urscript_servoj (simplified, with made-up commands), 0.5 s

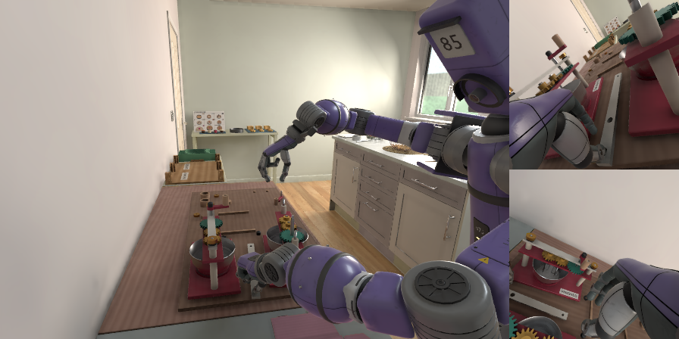R joints 118 58 -89 109 68 -74 55, 533 -220 274, 0 1 -100, 100 -1 0, 29, tips 15 25 124, 24 69 126, 7 69 125, -10 40 66. L joints 82 29 -85 76 78 -25 -10, 584 -1 36, 15 -21 -97, -58 77 -26, 8, tips 16 -32 123, 15 -67 125, 6 -44 74, -9 -40 66. Torso joints 488. Base. Camera 519 630 542, 9 -96 -28, -100 -9 0
right: servoj([2.0554, 1.0128, -1.5512, 1.9102, 1.1902, -1.2929, 0.9566])
right: rq_move(179)
right: set_thumb([0.015, 0.025, 0.124])
right: set_index([0.024, 0.069, 0.126])
right: set_middle([0.007, 0.069, 0.125])
right: set_ring([-0.010, 0.040, 0.066])
left: servoj([1.4314, 0.5083, -1.4879, 1.3278, 1.3596, -0.4366, -0.1790])
left: rq_move(233)
left: set_thumb([0.016, -0.032, 0.123])
left: set_index([0.015, -0.067, 0.125])
left: set_middle([0.006, -0.044, 0.074])
left: set_ring([-0.009, -0.040, 0.066])
set_torso([0.488])
set_base([0.000, 0.000, 0.0000])

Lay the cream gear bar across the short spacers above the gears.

right: servoj([2.0585, 1.0120, -1.5499, 1.9106, 1.1911, -1.2957, 0.9568])
right: rq_move(178)
left: servoj([1.4401, 0.5596, -1.4828, 1.3738, 1.3829, -0.4506, -0.1947])
left: rq_move(189)
left: set_thumb([0.014, -0.015, 0.126])
left: set_index([0.015, -0.069, 0.125])
